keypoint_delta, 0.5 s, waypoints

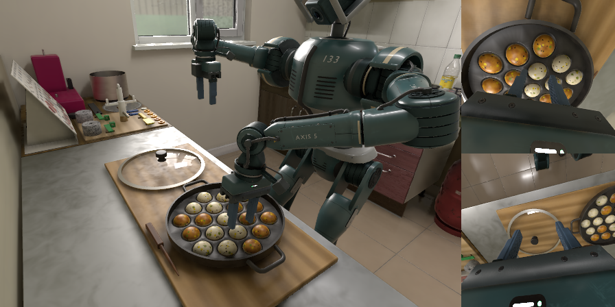R -77 244 904, 0 100 0, 57 0 -82, 68. L 32 432 511, -11 99 -7, -82 -13 -56, 43. Base. Camera 508, 1 45 89, 100 -2 0

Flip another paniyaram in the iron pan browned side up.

R500500500500499500500499500 L503515506480489486479502485 B500500500
